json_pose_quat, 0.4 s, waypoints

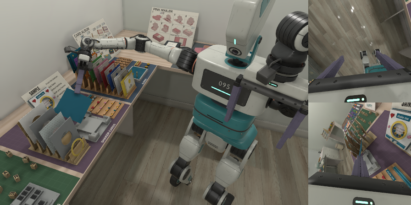R 486 -556 1014, 66 49 -57, -19 -63 -76, 0. L 399 186 1219, 0 0 -100, 0 -100 0, 128. Base. Camera 874 231 1603, -61 -49 -62, -65 75 4
{"right": {"position": [0.486, -0.556, 1.014], "rotation": [0.364, -0.855, 0.233, -0.286], "gripper": 0.000}, "left": {"position": [0.399, 0.186, 1.219], "rotation": [0.000, 1.000, 0.000, 0.000], "gripper": 0.128}, "base": [0.000, 0.000, 0.000]}

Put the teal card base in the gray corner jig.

{"right": {"position": [0.474, -0.522, 0.994], "rotation": [0.416, -0.813, 0.349, -0.212]}, "left": {"position": [0.399, 0.187, 1.218]}}
